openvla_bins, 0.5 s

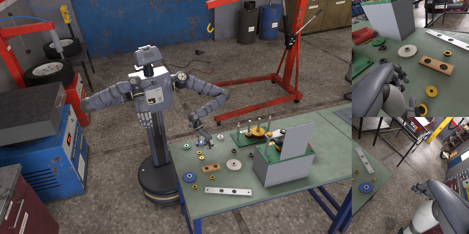R -156 15 1374, 9 79 60, 33 54 -77, 96, tips 15 -12 123, 21 106 124, 4 106 125, -13 107 122, -28 104 102. L 193 215 1660, -9 97 22, -92 -17 36, 21, tips 17 -22 106, 17 -72 108, 6 -44 74, -10 -40 66, -21 -39 59. Base. Camera 1230, -9 -80 -60

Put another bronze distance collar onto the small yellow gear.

128 128 128 128 128 128 255 128 128 128 128 128 128 128 128 128 128 128 128 128 128 128 105 144 145 128 128 128 55 128 128 128 128 128 128 128 128 128 128 128 128 128 128 128 128 128 128
